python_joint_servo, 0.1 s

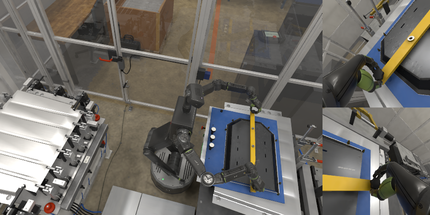R joints 77 48 -65 81 49 -81 52, 624 -349 279, -1 -1 -100, 91 -41 0, 33, tips 14 22 124, 24 70 126, 6 70 126, -10 43 56, -22 42 51. L joints 76 54 -62 72 79 -66 -5, 618 362 280, 0 0 -100, -94 33 0, 30, tips 14 -24 124, 24 -71 125, 5 -67 124, -10 -43 56, -22 -42 51. Torso joints 420. Base. Camera 59 -1062 1865, -13 61 -78, 97 25 3
right.servo_j([1.338, 0.839, -1.138, 1.410, 0.855, -1.405, 0.916])
right.gripper.move(0.033)
right.move_thumb(0.014, 0.022, 0.124)
right.move_index(0.024, 0.070, 0.126)
right.move_middle(0.006, 0.070, 0.126)
right.move_ring(-0.010, 0.043, 0.056)
right.move_little(-0.022, 0.042, 0.051)
left.servo_j([1.319, 0.936, -1.078, 1.256, 1.384, -1.147, -0.087])
left.gripper.move(0.030)
left.move_thumb(0.014, -0.024, 0.124)
left.move_index(0.024, -0.071, 0.125)
left.move_middle(0.005, -0.067, 0.124)
left.move_ring(-0.010, -0.043, 0.056)
left.move_little(-0.022, -0.042, 0.051)
torso.move(0.420)
base.move(0.000, 0.000, 0.000)

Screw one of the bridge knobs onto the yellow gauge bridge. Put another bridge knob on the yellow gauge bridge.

right.servo_j([1.344, 0.826, -1.138, 1.383, 0.857, -1.401, 0.901])
right.gripper.move(0.054)
right.move_thumb(0.015, 0.009, 0.124)
right.move_index(0.024, 0.082, 0.126)
right.move_middle(0.006, 0.084, 0.126)
right.move_ring(-0.010, 0.042, 0.059)
right.move_little(-0.022, 0.041, 0.053)
left.servo_j([1.325, 0.917, -1.081, 1.234, 1.381, -1.154, -0.089])
left.gripper.move(0.054)
left.move_thumb(0.015, -0.010, 0.124)
left.move_index(0.023, -0.085, 0.125)
left.move_middle(0.006, -0.083, 0.124)
left.move_ring(-0.010, -0.042, 0.059)
left.move_little(-0.022, -0.041, 0.053)
